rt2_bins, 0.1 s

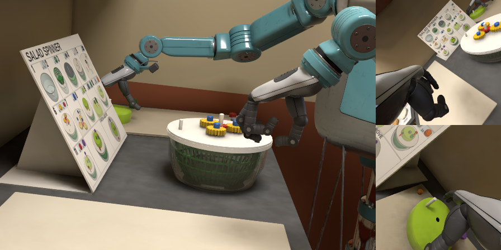R 355 -709 40, 0 0 -100, 88 -47 0, 96, tips 15 -34 109, 21 127 110, 4 127 111. L 571 47 175, 0 0 -100, -57 82 0, 10, tips 18 -29 107, 18 -65 108, 7 -44 74. Base. Camera 1218 541 402, -67 -70 -25, -74 66 11

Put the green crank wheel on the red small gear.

0 128 128 128 128 128 128 0 128 128 128 128 128 128 128 128 128 128 128 128 128 128 128 229 128 128 128 128 128 128 128 128 128 128 128 128
